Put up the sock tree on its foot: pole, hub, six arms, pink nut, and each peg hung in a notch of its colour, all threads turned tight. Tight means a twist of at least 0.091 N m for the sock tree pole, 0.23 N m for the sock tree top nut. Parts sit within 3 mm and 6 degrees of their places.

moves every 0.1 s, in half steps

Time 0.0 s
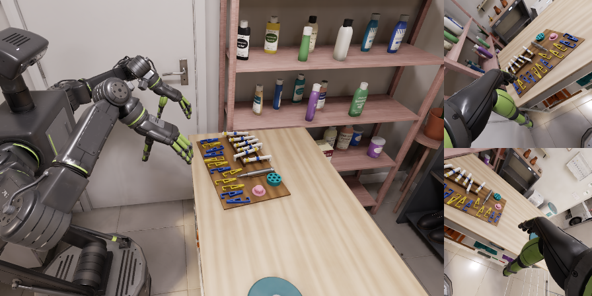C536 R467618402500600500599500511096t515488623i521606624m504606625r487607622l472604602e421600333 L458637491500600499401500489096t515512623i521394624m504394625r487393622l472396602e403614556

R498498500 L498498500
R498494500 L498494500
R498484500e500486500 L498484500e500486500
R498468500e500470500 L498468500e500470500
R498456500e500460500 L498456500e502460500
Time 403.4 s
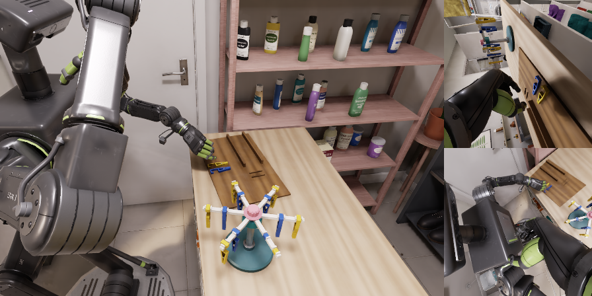C536 R434556381417556500541561568049t515515624i521579625m504579625r488580622l473582610e460562304 L497668472578560518476501597014t515474625i515433625m507457574r490460566l478461559e389637523

L464560505502490500500
L482542501
L493522497
L498506498500500500500
hold
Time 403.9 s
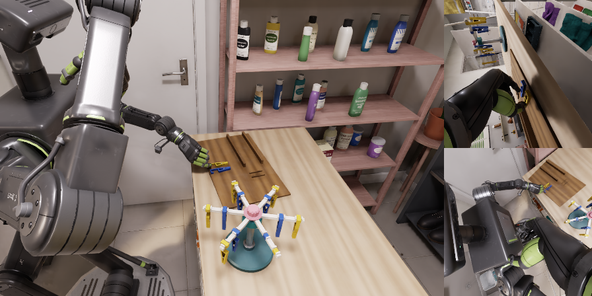C536 R434556381417556500541561568049t515515624i521579625m504579625r488580622l473582610e460562304 L492678473577560522472501596014t515474625i515433625m507457574r490460566l478461559e382641518

hold
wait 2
L499498496
L501498496
hold
hold
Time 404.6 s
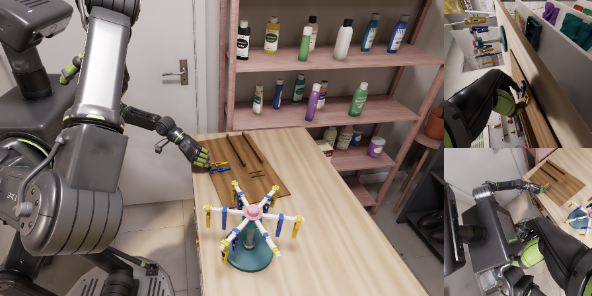C536 R434556381417556500541561568049t515515624i521579625m504579625r488580622l473582610e460562305 L492678472577560522472501596014t515474625i515433625m507457574r490460566l478461559e383641518

hold
L496506501
L495512505
L496514503
L498514500
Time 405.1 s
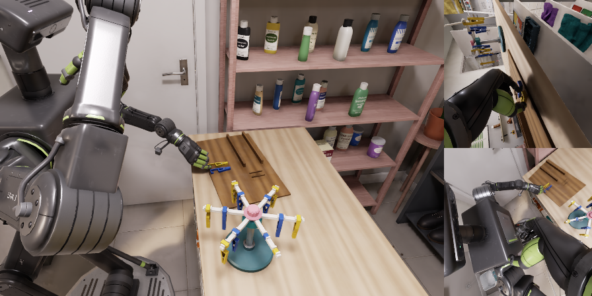C536 R434556381417556500541561568049t515515624i521579625m504579625r488580622l473582610e460562305 L491681473577560522472501596014t515474625i515433625m507457574r490460566l478461559e382641518

L498508502
L497502505
L496502503
L498504500
L500504498
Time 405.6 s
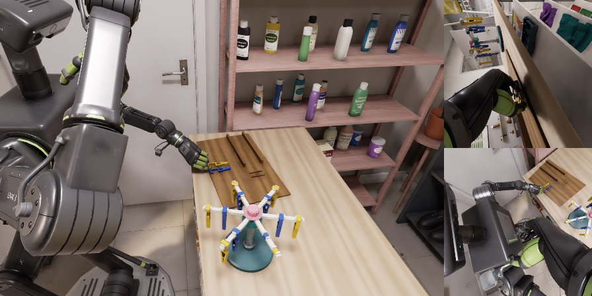C536 R434556381417556500541561568049t515515624i521579625m504579625r488580622l473582610e460562304 L491683474577560522472501596014t515474625i515433625m507457574r490460566l478461559e382640519

L500500498
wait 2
Lt500494500i500504500
hold
Li500504500
Lt500495500i500504500
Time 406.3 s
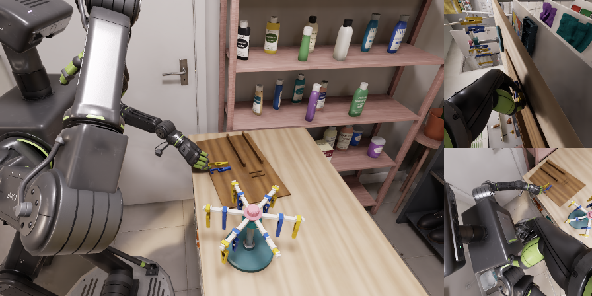C536 R434556381417556500541561568049t515515624i521579625m504579625r488580622l473582610e460562304 L491683474577560522472501596008t515469625i515436625m507457574r490460566l478461559e382641518

Lt500498499i500502499
Lt501494498i501506498m500500499r500499498l501500498
Lt501492497i501508497m500500497r500500497
Li501508498l501500497
L498488498500500502500m500500497r500500497
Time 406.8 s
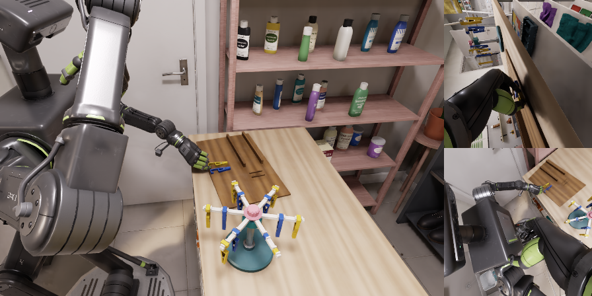C536 R434556381417556500541561568049t515515624i521579625m504579625r488580622l473582610e460562304 L491683474577560522472501596006t515468624i515437625m507457571r490460563l479461557e382641518

L500472498t500492498m500500497r500500497l501500497
L504446489497496507500i501508498m500500497e509508496
L508418478495490517500m500500497r500500497l500500498e533522490
L512408467495486527500i501509498m500500497l500500498e569528491
L517414460496484533500t501491498m500500497r500499497l500500498e608528487
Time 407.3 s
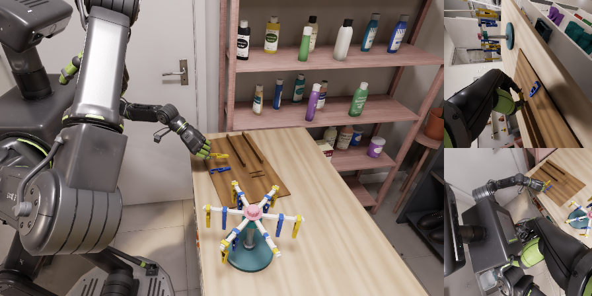C536 R433556381417556500541561568049t515515624i521579625m504579625r488580622l473582610e460562305 L493665469565572525465499594006t515468624i515437625m507457566r490460559l479461554e390644517

L518422458497484535500m500500497l500499498e631530472
L517428454497482537500r500499498e647520461
L519436449497482537500i502509497m500499498l500499499e656502453
L523438449497482539500t501490497i502510497r500499499l500499499e656484443
L525436440496478544500e658470424
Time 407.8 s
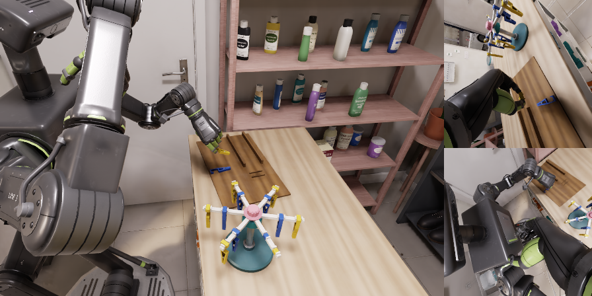C536 R434556381417556499541561568049t515515624i521579625m504579625r488580622l473582610e460562305 L498648455530591530452487587006t515467624i516437625m507456563r490459557l478459552e430647506

L531428427496472552500r500499499l500499499e662444409
L533426416497466556500r500499499e649412418
L535426408496462554500e626382435
L537432405497458549500e598378440
L536436403496452544500e576390428
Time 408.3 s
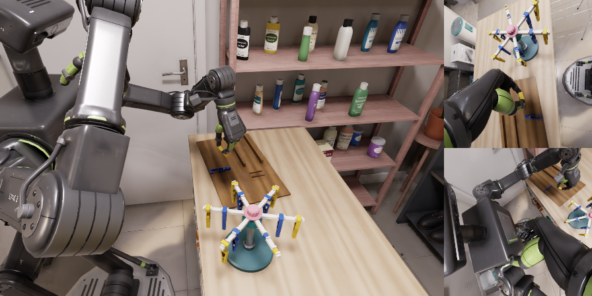C536 R434556381417556500541561568049t515515624i521579625m504579625r488580622l473582610e460562305 L505631432476593529440463571006t515467624i516437625m507456563r490458556l478458551e467622485

L534442402494450534500e555404426
L531446400494450524500e538406435
L531452398492450514500e526406446
L531458398492448502500e515414452
Re500500500 L529464397490446492500e508422458
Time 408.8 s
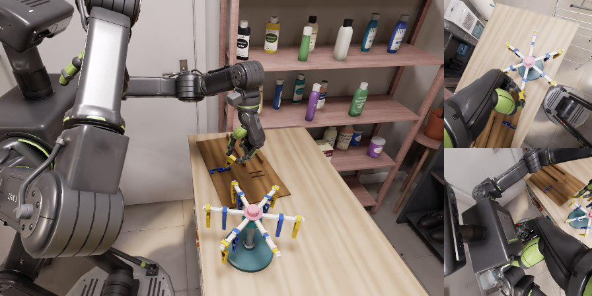C536 R434556380417556500541560568049t515515624i521579625m504579625r488580622l473582610e460562304 L513617403449586506423451540006t515467624i516437625m507456563r490458556l478458551e478595467

L526472393486448482500e502442459
L524482393483448475500e503472451
L524490391482450469500e500494447
L524502391481452465500e498492447
L522518392479454463500e494478450
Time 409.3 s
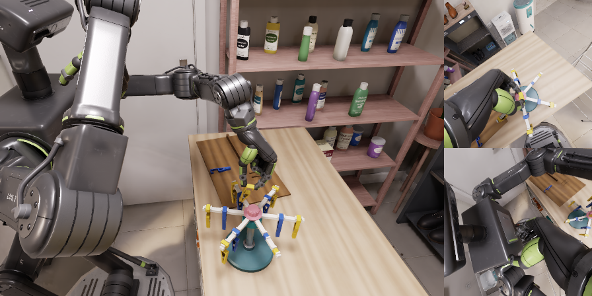C536 R434556380417556500541560568049t515515624i521579625m504579625r488580622l473582610e460561304 L522615369479593471403477498006t515467624i516437625m507456563r490458556l478458551e478585453

L521538398477456464500e492476449
L519560409477460466500e492506438
L518576427480466471500e492538438
Re500502498 L517590452482470479500e492566449
L515582473485476487500
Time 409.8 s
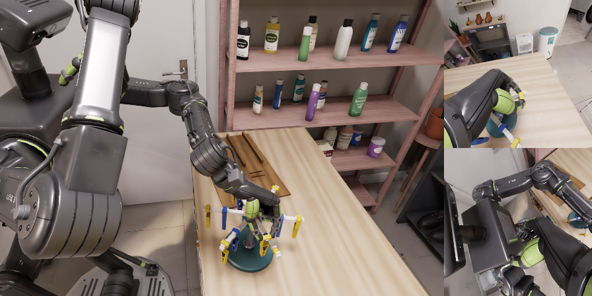C536 R434556380417556500541560568049t515515624i521579625m504579625r488580622l473582610e460561304 L529634348514588454406498467006t515467624i516437625m507456563r490458556l478458551e476590438

L512562489493488493500
L506534501497496496500
hold
L496502503
hold
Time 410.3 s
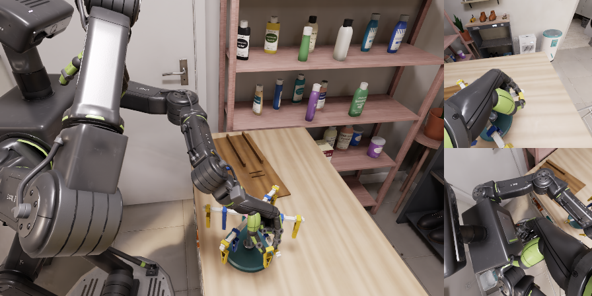C536 R434556381417556500541560568049t515515624i521579625m504579625r488580622l473582610e460561304 L531641347518586452407500464006t515467624i516437625m507456563r490458556l478458551e475596435

hold
Lt502490497r499499500
hold
L497496505
hold
hold
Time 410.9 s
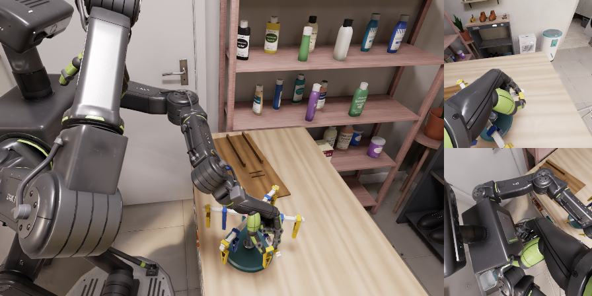C536 R434556380417556500541560568049t515515624i521579625m504579625r488580622l473582610e459561304 L531641347518586452407500464006t516467624i516437625m507456563r490457556l478458551e475596435

hold
L501500504498500502500
L503504506
L510502508498500502500
L514498511
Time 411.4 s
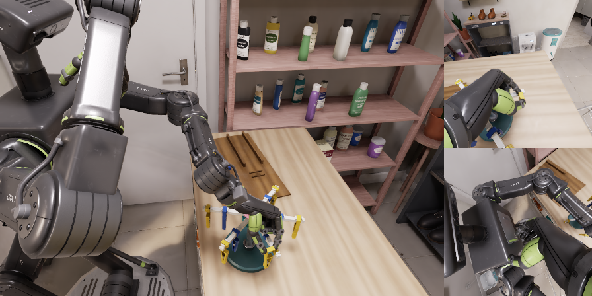C536 R434556380417556500541560568049t515515624i521579625m504579625r488580622l473582610e459561304 L532642348516586452407498464006t516467624i516437625m507456563r490457556l478458551e475597436

L516496511
L516498511
L510500508
L501504504
L496512503
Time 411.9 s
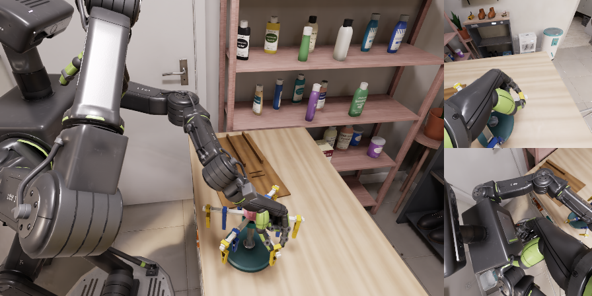C536 R434556380417556500541560568049t515515624i521579625m504579625r488580622l473582610e459561304 L536642350516586452407497464006t516467624i516437625m507456563r490457556l478458551e475598436

L496516501
L498510502
hold
hold
hold
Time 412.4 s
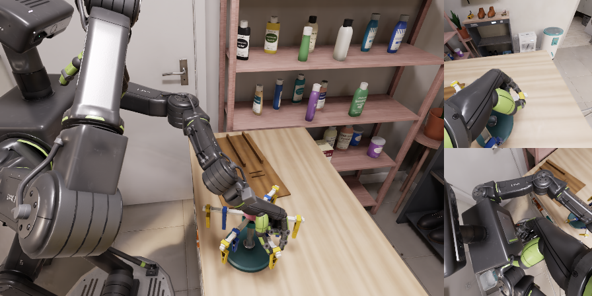C536 R434556380417556500541560568049t515515624i521579625m504579625r488580622l473582610e459561304 L536645350516586452407497464006t516467624i516437625m507456563r490457556l478458551e475599436

Lt500495499i500505499
Lt499500500i500501500
Lt500502500i500498500
Lt500504500i500496500
hold
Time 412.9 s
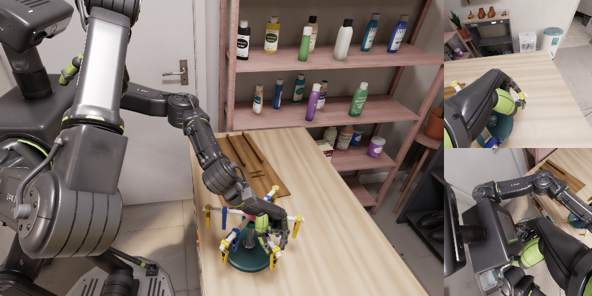C536 R434556380417556500541560568049t515515624i521579625m504579625r488580622l473582610e459561304 L536645350516586452407497464009t515469624i516435625m507456563r490457556l478458551e475599436

Lt500503500i500498500m500500501
Lt500502500m500501505r500500503l500501501
Lm500502507r500501504l501502505
Lm499501507r500502507l501502504
Lm499500506l501502504
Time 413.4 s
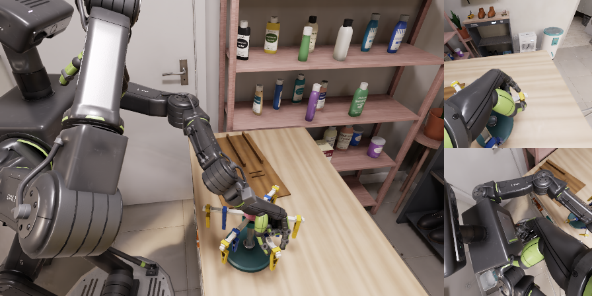C536 R434556380417556500541560568049t515515624i521579625m504579625r488580622l473582610e459561304 L536645350516586452407497464013t515473624i516433625m507457570r490458560l478460554e475599436

L496488503m500500502r500500503l501501505
L495472505500502500500i499500500m500500502r500500502
L490460524501512504500m500499502r500500502e511476535
L482452554502526512500e517472578
L475452582501540514500e518476613
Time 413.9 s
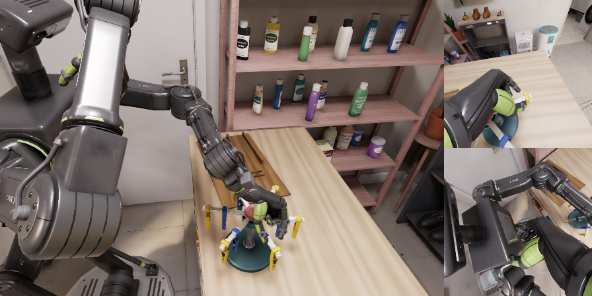C536 R434556380417556500541560568049t515515624i521579625m504579625r488580622l473582610e460561304 L534639353511587451405496470013t515473624i515432625m506457573r490459565l479461559e477594445

L469464602499552515500r500501501e510490633
L465476611496556509500e495506642
L461488612490558502500e480526640
L458498610488556492500e466532637
L457510612488552482500
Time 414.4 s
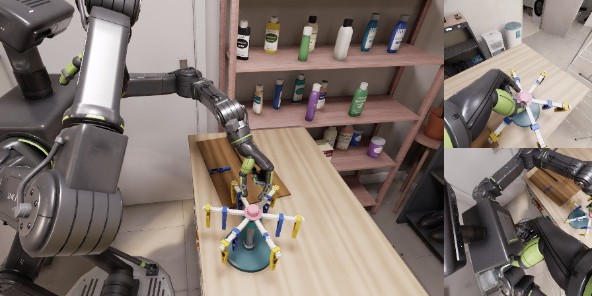C536 R434556381417556500541560568049t515515624i521579625m504579625r488580622l473582610e459562304 L525632381482585451402489518014t515473624i515432626m506456574r490460566l479461559e474597483

L457516612490546471500
L456524610494538460500
L454530607501530453500
L453534603510524447500e413514596
L454540599520518443500
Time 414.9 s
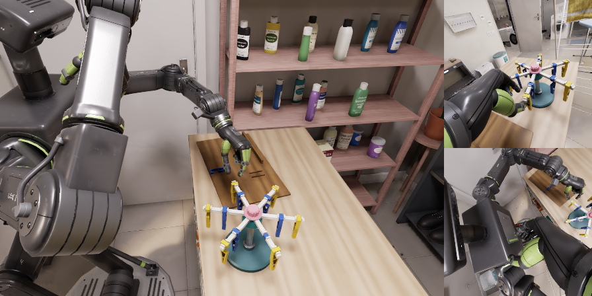C536 R434556381417556500541560568049t515515624i521579625m504579625r488580622l473582610e459562304 L513640414499589455420527554014t515473624i515432626m506456574r490460566l479461559e453605515

L455546592530514443500
L456548586538512446500
L458550579545512448500
L461550573550512452500
L465554570552512455500
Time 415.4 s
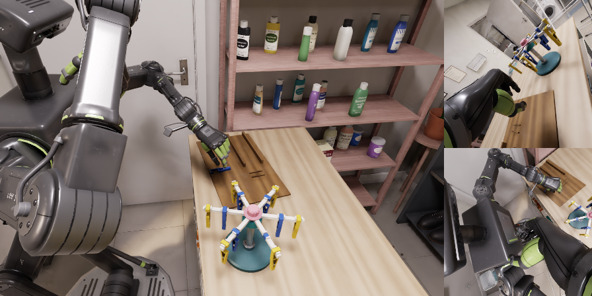C536 R434556381417556500541560568049t515515624i521579625m504579625r488580622l473582610e459562304 L503653439543589486446538575014t515473624i515432626m506456574r490460566l479461559e430608529

L465558572555512457500
L465562572557514460500
L466566568557514467500
L471568563552514472500
L479562547541512478500
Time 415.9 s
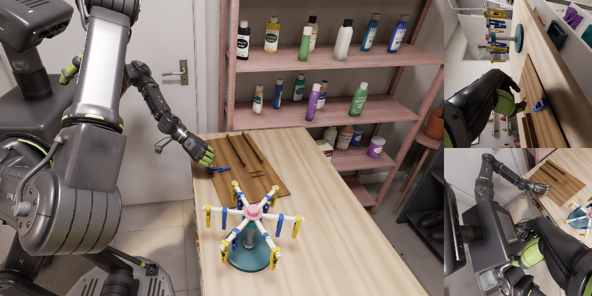C536 R434556381417556500541560568049t515515624i521579625m504579625r488580622l473582610e459562304 L495671460572567519467509594014t515473624i515432626m506456574r490460566l479461559e416610534

L489548525522508488500
L496528509509502494500
hold
hold
L498498498
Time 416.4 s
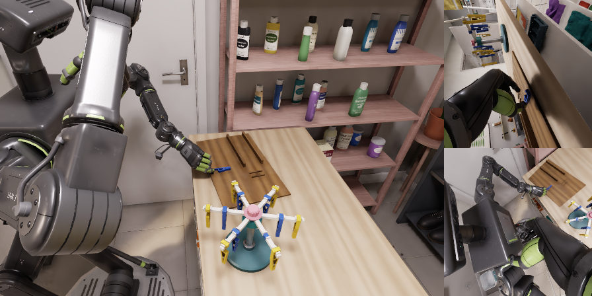C536 R434556381417556500541561568049t515515624i521579625m504579625r488580622l473582610e460562304 L494678464577560523470501595014t515473624i515432626m506456574r490460566l479461559e414613533

hold
hold
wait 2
L499496496
hold
L499498496
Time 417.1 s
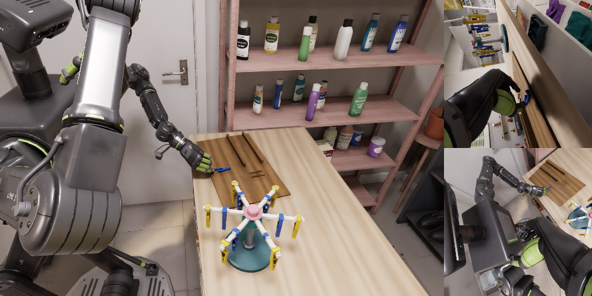C536 R434556381417556500541561568049t515515624i521579625m504579625r488580622l473582610e460562304 L494678463577560523470501595014t515473624i515432626m506456574r490460566l479461559e414613533

hold
hold
L500508498500502502500
L500518498502504502500
L498520498
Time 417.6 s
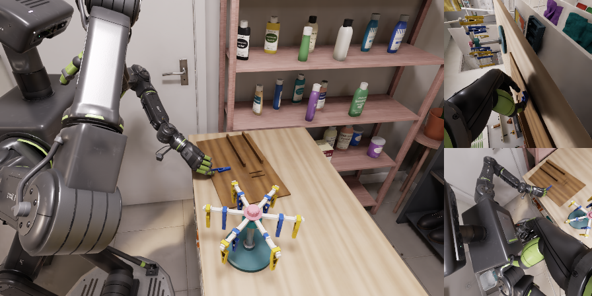C536 R434556381417556500541561568049t515515624i521579625m504579625r488580622l473582610e459562304 L495681463576560523471500596014t515473624i515432626m506456574r490460566l479461559e415614533

L498518498
hold
L498502498
hold
Lt500501500
Lt500495500i501506500
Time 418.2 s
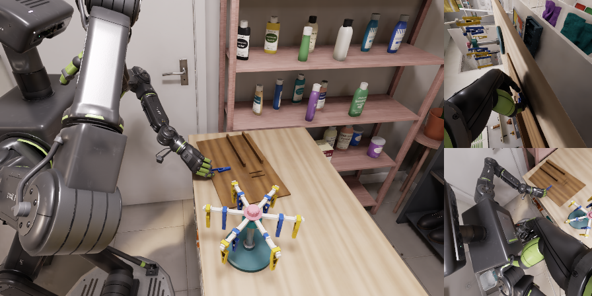C536 R434556381417556500541561568049t515515624i521579625m504579625r488580622l473582610e459562304 L494683463577560523472500596014t515473624i515432626m506456574r490460566l479461559e415616532

hold
hold
Lt500496500i501507500
Lt500498499i500504499
Lt500494498i501508497m500500498r500500499l500499499
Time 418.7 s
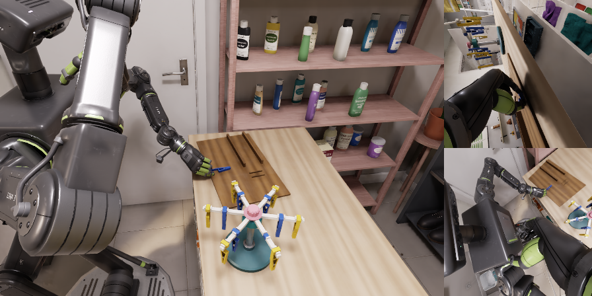C536 R434556381417556500541560568049t515515624i521579625m504579625r488580622l473582610e460562304 L494683463577560523472500596008t515469625i515437626m506456574r490460566l479461559e415616532

Lt501489497i502511496m500500497r500500497l501500497
Lt500491498i501508498
L500494498t501495499i501504499m500500497r500500497l501500497
L500482498t501494498i501505498m500500497r500500497l500500497
L501462496500498500500t501495499i501505499m500500497l500499498
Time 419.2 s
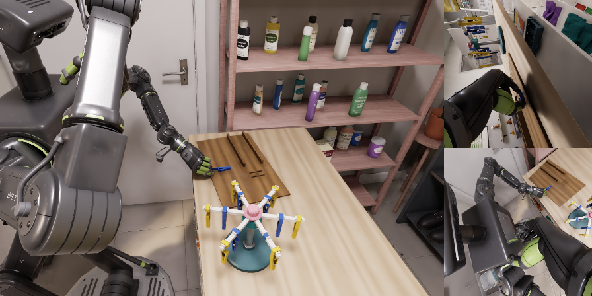C536 R434556381417556500541561568049t515515624i521579625m504579625r488580622l473582610e460562304 L495681463576560523471500596007t515469624i516438625m506456570r490460561l479461555e415615532

L504436489499494504500m500500497r500499498
L506414480498488509500i500505499l500499499
L510402469498484511500e536474497
L512400459500482510500e557484487
L515404450500480510500
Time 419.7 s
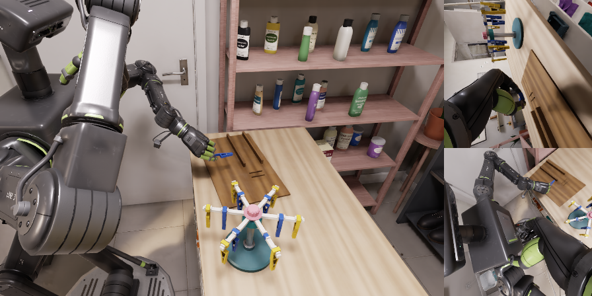C536 R434556381417556499541561568049t515515624i521579625m504579625r488580622l473582610e460562304 L497657456568566532459498591007t515469625i515438626m507456567r490459560l478460554e423609532

L518408446500478510500
L519410441502476508500
L520410437501476506500
L522414435499474504500t500494498i501506498m500500499r500499499e616482414
L522418435496472503500i501505499e607472402
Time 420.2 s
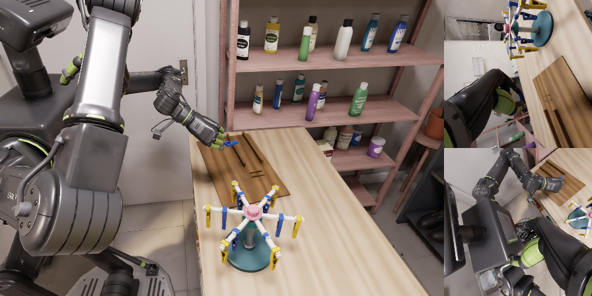C536 R434556381417556499541561568049t515515624i521579625m504579625r488580622l473582610e460562304 L503633439554571545439496579007t515469624i515438625m507456567r490459560l478460554e452608515

L522418433494470503500i501504499e596468396
L523420428493470503500t500495499e583464390
L524424424488470502500e567448395
L524426424484470501500e549420409
L522432426482470501500e533404416
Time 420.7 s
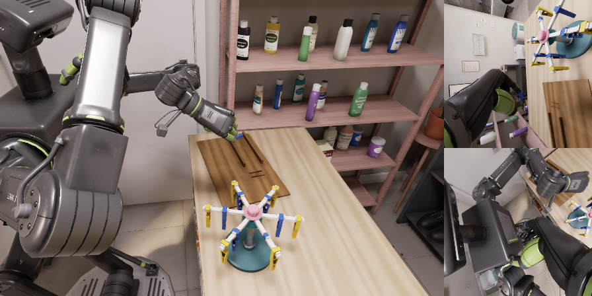C536 R434556380417556499541560568049t515515624i521579625m504579625r488580622l473582610e459562304 L510612419538578550419501559007t515469624i516437626m507456566r490458559l479460554e473594487

L524434426478472500500e518402425
L522442426476474501500e507412431
L523448428474474503500i500506498e499418431
L523454430474476503500t501493498i500507498l500499500e492426436
L521460431472476501500t501494499i500505499e491446434
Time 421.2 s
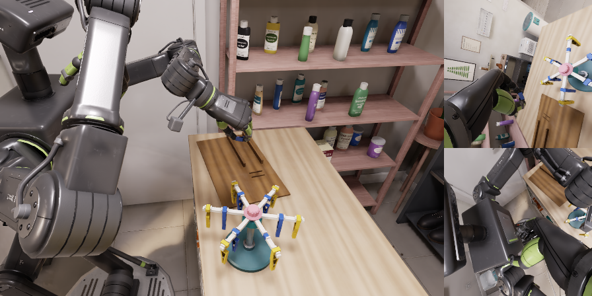C536 R434556380417556500541560568049t515515624i521579625m504579625r488580622l473582610e459562304 L516599398523589539407509535007t515469624i515438625m507456566r490458559l478459554e475569466

L519468431472476501500t501493498i501506498r500500499e496474436
L519476431472478503500t501495499i501505499e497492433
L519486431472478503500e493490434
L520496433472478503500e488482437
L518506433472478503500t501494498i501507498e487488441
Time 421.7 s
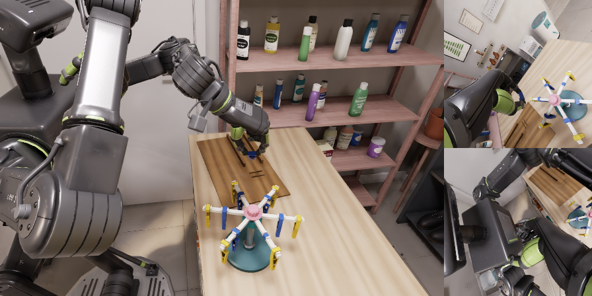C536 R434556380417556500541560568049t515515624i521579625m504579625r488580622l473582610e459561304 L522596377513597518401511511007t515469624i516437626m507456566r490458558l478459554e472563448

L514520436472478503500t501492498i501508498m500500499l500500499e493510442
L513536440472478503500t501491497i501509497m500500498r500499498l500500498e498530447
L512552447472476503500t500490497i501510497m500500497e500540457
L508568458472476503500t500494498i501506498m500499498
L504580467474476503500t500496499i501504499m500499500r499500500l501500500
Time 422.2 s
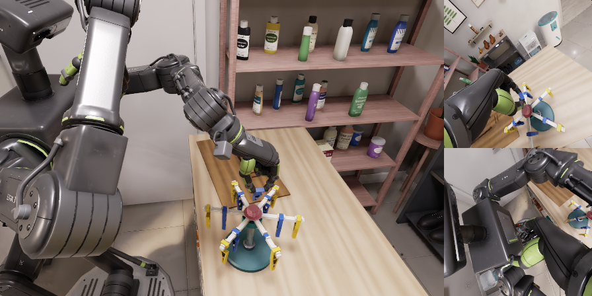C536 R434556380417556500541560568049t515515624i521579625m504579625r488580622l473582610e460561304 L525610361507600494401506486007t515469624i515438625m507455564r490457557l478459552e472571435

L502592477476474503500m500500502r500501501l501500501
L501598485478476500500r500501502l501500502
L499596494482478500500i500505499m500501502
L500588500487480498500
L503566504492486500500
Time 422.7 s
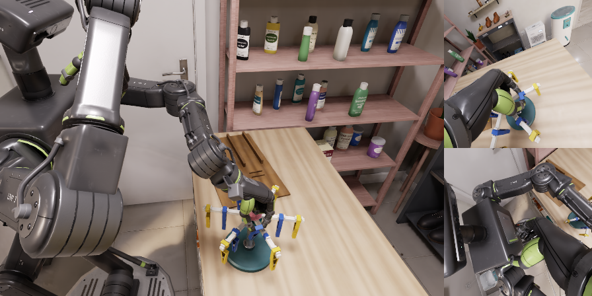C536 R434556380417556500541560568049t515515624i521579625m504579625r488580622l473582610e460561304 L526636357509597479406501465007t515469624i515437626m507456566r490458559l479459554e474588433

L505542505
L503518506
L499504504
hold
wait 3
L497496505
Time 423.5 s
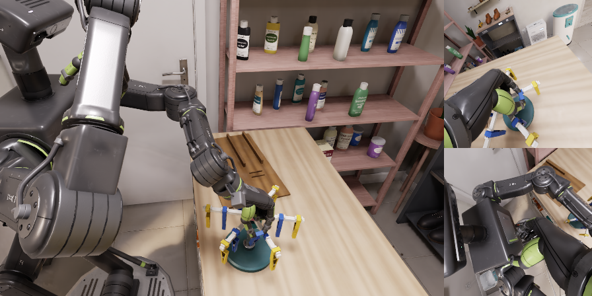C536 R434556380417556500541560568049t515515624i521579625m504579625r488580622l473582610e460561304 L527640357509597478407501464007t515469624i515437626m507456566r490458559l479459554e474591433

hold
L497496505
hold
hold
hold
L498502502502498498500
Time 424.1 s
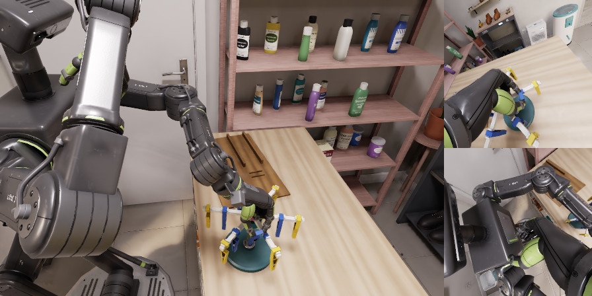C536 R434556380417556500541560568049t515515624i521579625m504579625r488580622l473582610e460561304 L527640358509597478407501464007t515469624i515437626m507456566r490458559l479459554e474591434

L500506502501498494500
L502508502501498494500
L505506503501498496500
L509502506502500498500
L514498509
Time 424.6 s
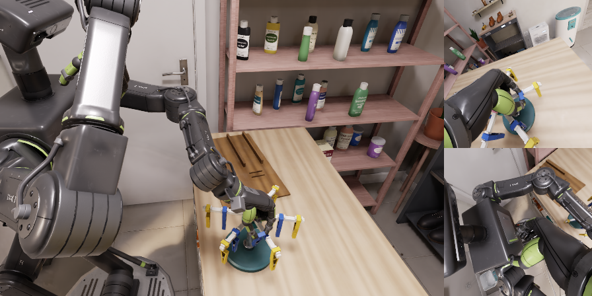C536 R434556380417556500541560568049t515515624i521579625m504579625r488580622l473582610e460561304 L528642358513597480407505463007t515469624i515437626m507456566r490458559l479459554e474593433

L516498511
L516498509
L509500506500500498500
L501502504
L497508505
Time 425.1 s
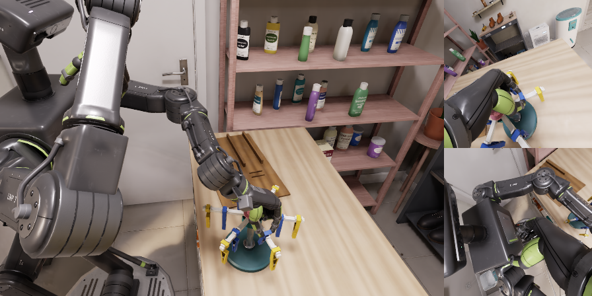C536 R434556380417556500541560568049t515515624i521579625m504579625r488580622l473582610e460561304 L532642360514597480407505463007t515469624i515437626m507456566r490458559l479459554e474593433

L495512505
hold
L498500502
L498498502
hold
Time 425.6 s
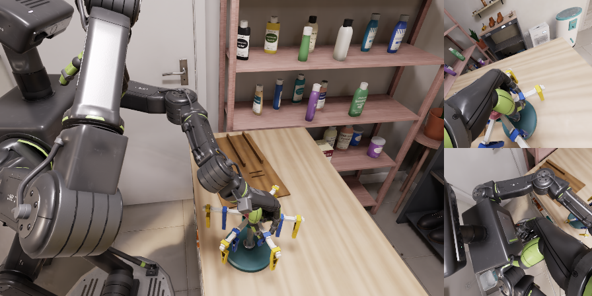C536 R434556380417556500541560568049t515515624i521579625m504579625r488580622l473582610e460561304 L532644360514597480407505463007t515469624i515437626m507456566r490458559l479459554e474594434

hold
hold
Lt500498499i500503499
Lt499500500i500501500
Lt500502500i500498500
